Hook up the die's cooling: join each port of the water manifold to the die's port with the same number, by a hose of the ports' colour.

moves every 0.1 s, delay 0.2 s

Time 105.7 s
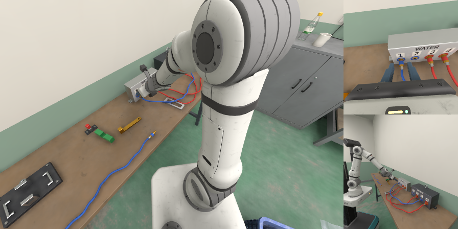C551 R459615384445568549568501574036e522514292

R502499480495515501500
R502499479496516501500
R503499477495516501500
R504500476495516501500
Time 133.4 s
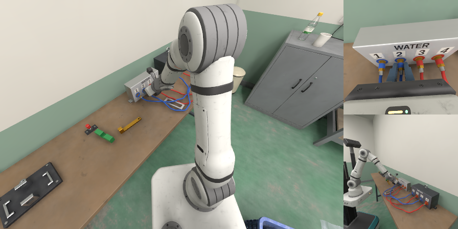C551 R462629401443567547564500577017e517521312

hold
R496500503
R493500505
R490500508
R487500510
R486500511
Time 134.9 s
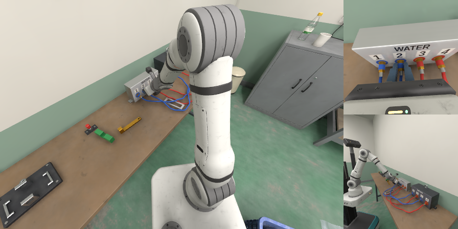C551 R461629401443568547564500577016e516521313

hold
R502500499500500500520
R501500500
hold
hold
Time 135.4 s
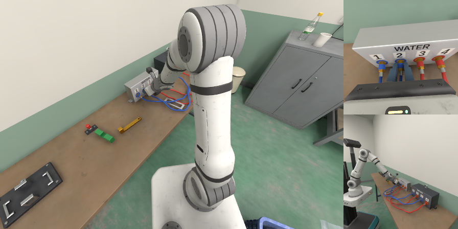C551 R461629401443567547564500577016e516521313

hold
hold
hold
hold
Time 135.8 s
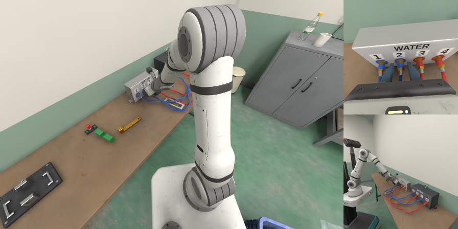C551 R461629401443567547564500577036e516521313

R500500499500500500464
hold
hold
hold
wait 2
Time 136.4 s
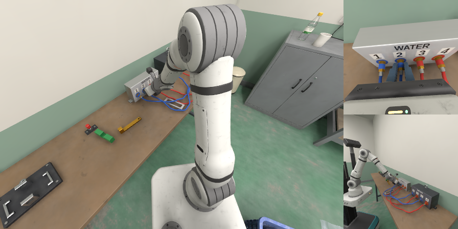C551 R461629401443567547564500577017e516521313

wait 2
R496500503
R493499506
R489499509
R486500511
hold
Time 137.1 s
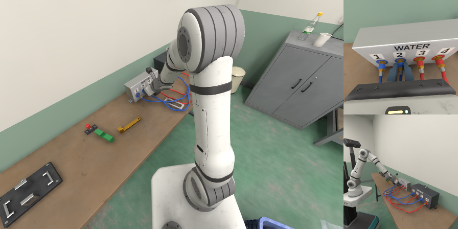C551 R461629402444569546564500577016e515522314

hold
hold
R491499507
R495499504
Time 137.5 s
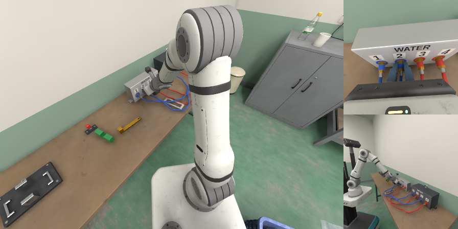C551 R460629402445569546564500577016e515522314

R498499501
R501500499
R502500499
hold
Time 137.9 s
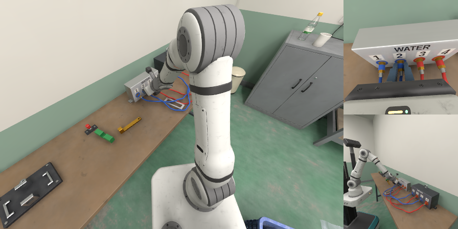C551 R461629401443568547564500577016e516521313

hold
R501500499500500500520
R501500500
hold
hold
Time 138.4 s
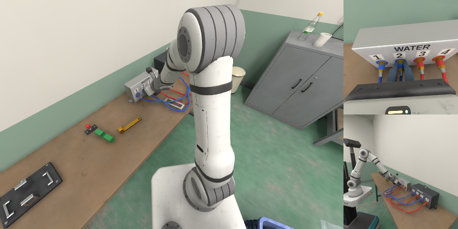C551 R461629401443568547564500577023e516521313

hold
hold
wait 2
R505489496
R510476492
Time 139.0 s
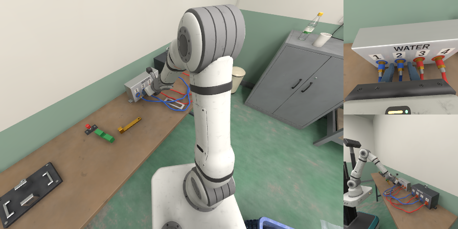C551 R461629401443568547564500577036e516521313

R515464487
R518458485500500501500
R518453485
R518451486500499501500
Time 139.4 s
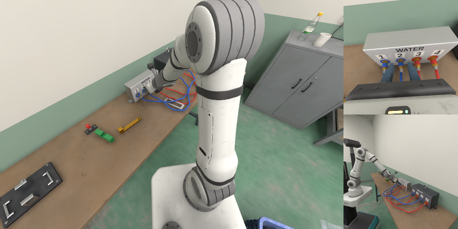C551 R466618397443567547564500577036e522516300

R517451487
R516452488500500500500
R513459490500501499500
R509470493
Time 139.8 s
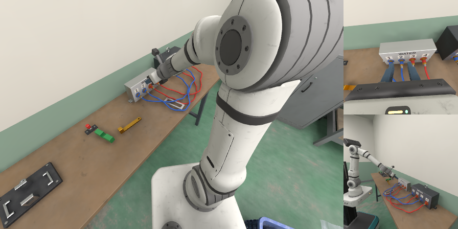C551 R473597391442567547563501578036e529512283

R505485496500500499500
R502495499
hold
hold
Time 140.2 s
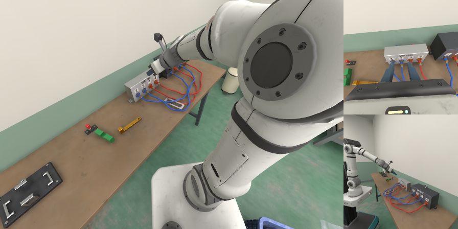C551 R477587389443568547564500577036e530511277

hold
hold
hold
hold
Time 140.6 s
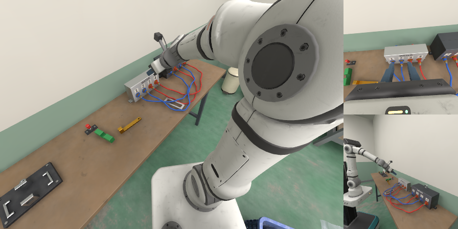C551 R477587389443568547564500577036e530511277

hold
hold
hold
hold
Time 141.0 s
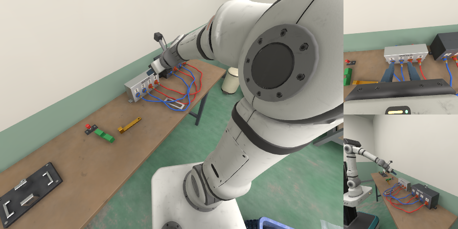C551 R477587389443568547564500577036e530511277

done
